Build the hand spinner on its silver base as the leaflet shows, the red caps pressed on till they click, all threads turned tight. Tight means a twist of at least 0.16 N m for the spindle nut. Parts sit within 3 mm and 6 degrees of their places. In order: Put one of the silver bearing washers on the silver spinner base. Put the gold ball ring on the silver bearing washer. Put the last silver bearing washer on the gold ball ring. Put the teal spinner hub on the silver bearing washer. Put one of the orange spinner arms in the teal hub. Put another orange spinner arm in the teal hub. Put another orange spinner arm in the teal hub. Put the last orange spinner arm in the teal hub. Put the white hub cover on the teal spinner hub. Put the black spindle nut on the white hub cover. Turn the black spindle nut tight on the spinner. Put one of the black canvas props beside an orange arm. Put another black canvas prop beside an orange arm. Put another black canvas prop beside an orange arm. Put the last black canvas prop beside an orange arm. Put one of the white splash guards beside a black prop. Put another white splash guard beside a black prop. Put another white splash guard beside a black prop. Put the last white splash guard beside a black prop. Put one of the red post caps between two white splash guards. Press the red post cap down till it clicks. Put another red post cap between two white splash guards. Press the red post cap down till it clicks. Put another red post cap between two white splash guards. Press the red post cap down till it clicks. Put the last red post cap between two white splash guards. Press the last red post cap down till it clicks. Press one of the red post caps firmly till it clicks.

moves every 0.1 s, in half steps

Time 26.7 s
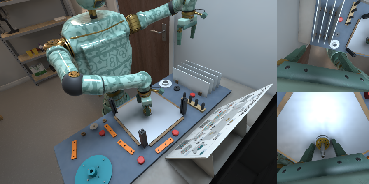C541 R490651382501600499515499401057e426574355 L555590459499600501422500437110e548556527

R473468495500502500500
R441442489500506500500
R411418481500510500500
R390406475500512500500
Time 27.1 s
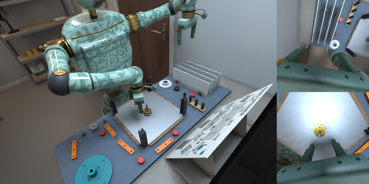C541 R479640380502600499511499401057e415566349 L556590459499600501422500437110e548556527

R380410473501512502500
R379430474501512502500
R377454475501512502500
R377480475501512502500
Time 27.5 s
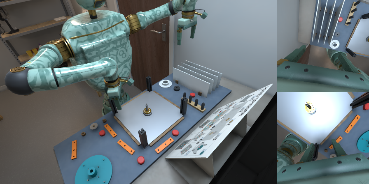C541 R454625374503600499502499400057e389557342 L556590459499600501422500437110e548556527

R376500473502512504500
R379528474502512504500
R381556475501512502500
R389578478501510502500
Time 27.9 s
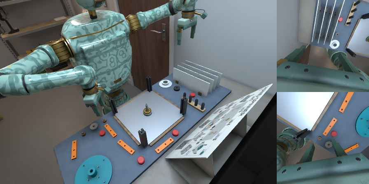C541 R429630368502600499494499400057e361560345 L555590459499600501422500437110e548556527

R404588480499508503500
R436582487499506503500
R466566494
R488542497500502500500
